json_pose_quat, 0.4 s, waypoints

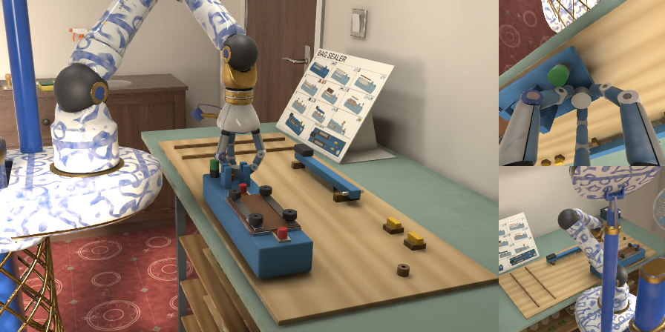R 366 -133 83, -1 2 -100, 87 49 0, 29, tips 0 -22 145, 20 10 145, -19 12 145. Base. Camera 12 -1195 470, 32 89 -32, 94 -33 2
{"arm": {"position": [0.366, -0.133, 0.083], "rotation": [0.009, -0.503, -0.864, -0.006], "gripper": 0.029, "thumb": [0.000, -0.022, 0.145], "index": [0.020, 0.010, 0.145], "middle": [-0.019, 0.012, 0.145]}, "base": [0.000, 0.000, 0.000]}

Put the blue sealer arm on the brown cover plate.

{"arm": {"position": [0.374, -0.131, 0.138], "rotation": [0.008, -0.511, -0.860, -0.006], "gripper": 0.048, "thumb": [0.000, -0.031, 0.146], "index": [0.028, 0.016, 0.146], "middle": [-0.027, 0.016, 0.146]}}
